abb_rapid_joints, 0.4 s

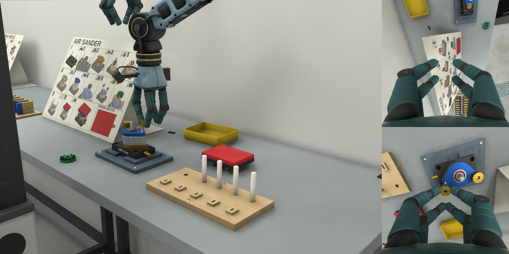R joints 82 16 -126 115 -116 61 -148, 281 -37 985, 0 0 -100, 23 97 0, 14, tips 18 -15 131, 19 16 131, -19 6 130, -19 -5 130. L joints 103 60 -101 129 -85 87 -118, 373 191 1213, 0 0 -100, -99 10 0, 26, tips 19 21 131, 19 -21 131, -19 -21 131, -19 21 131. Torso joints 930. Base. Camera -324 -785 1258, 67 68 -29, 71 -70 -1
T_ROB_R: MoveAbsJ [82.4,16.2,-125.5,115.4,-115.5,60.6,-148.2], vmax, fine, tool0;
T_ROB_R: g_MoveTo 14.2;
T_ROB_R: Set_thumb [18.3,-14.8,130.8];
T_ROB_R: Set_index [18.6,15.6,130.6];
T_ROB_R: Set_middle [-18.6,5.7,130.1];
T_ROB_R: Set_ring [-18.6,-5.3,130.1];
T_ROB_L: MoveAbsJ [103.0,60.2,-100.5,128.6,-84.7,86.6,-118.3], vmax, fine, tool0;
T_ROB_L: g_MoveTo 26.4;
T_ROB_L: Set_thumb [18.7,21.2,130.9];
T_ROB_L: Set_index [18.6,-21.4,131.0];
T_ROB_L: Set_middle [-18.6,-20.7,131.2];
T_ROB_L: Set_ring [-18.6,21.1,130.8];
Set_torso [930.4];
Set_base [0.0,0.0,0.0];

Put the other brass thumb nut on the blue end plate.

T_ROB_R: MoveAbsJ [81.9,15.2,-125.8,115.6,-116.0,61.4,-146.7], vmax, fine, tool0;
T_ROB_R: g_MoveTo 0.0;
T_ROB_R: Set_thumb [18.3,-4.3,126.5];
T_ROB_R: Set_index [18.6,-1.1,123.6];
T_ROB_R: Set_middle [-18.6,-8.1,122.6];
T_ROB_R: Set_ring [-18.6,8.4,122.7];
T_ROB_L: g_MoveTo 26.1;
T_ROB_L: Set_thumb [18.5,20.5,131.2];
T_ROB_L: Set_index [18.6,-21.5,131.0];
T_ROB_L: Set_middle [-18.6,-20.4,131.1];
T_ROB_L: Set_ring [-18.6,20.5,130.8];
Set_base [0.1,0.0,0.0];
